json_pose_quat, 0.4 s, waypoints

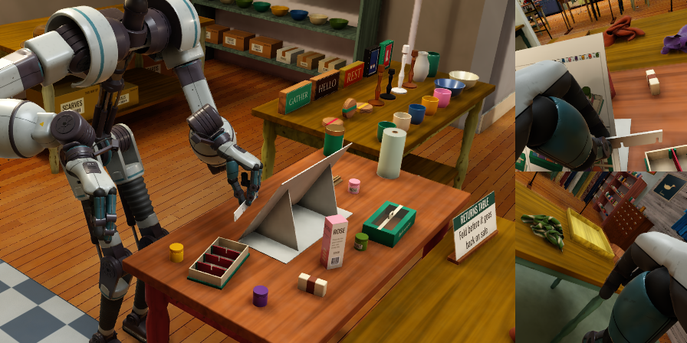R 614 -608 253, 27 -21 -94, 88 -35 33, 30, tips 21 23 153, 22 93 155, 8 54 93. L 643 -112 148, 26 -19 -95, -89 -43 -16, 0, tips 21 -50 153, 25 -67 155, 9 -55 79. Base. Camera 1599 -1420 1039, -52 73 -44, 80 60 6
{"right": {"position": [0.614, -0.608, 0.253], "rotation": [0.165, 0.821, 0.544, 0.053], "gripper": 0.030, "thumb": [0.021, 0.023, 0.153], "index": [0.022, 0.093, 0.155], "middle": [0.008, 0.054, 0.093]}, "left": {"position": [0.643, -0.112, 0.148], "rotation": [0.009, 0.829, -0.535, 0.163], "gripper": 0.000, "thumb": [0.021, -0.050, 0.153], "index": [0.025, -0.067, 0.155], "middle": [0.009, -0.055, 0.079]}, "base": [0.000, 0.000, 0.000]}

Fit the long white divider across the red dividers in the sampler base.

{"right": {"rotation": [0.165, 0.821, 0.544, 0.054], "thumb": [0.021, 0.022, 0.153], "middle": [0.009, 0.054, 0.093]}, "left": {"position": [0.660, -0.203, 0.133], "rotation": [0.080, 0.829, -0.535, 0.141], "thumb": [0.023, -0.062, 0.149], "index": [0.027, -0.054, 0.150], "middle": [0.009, -0.055, 0.078]}}
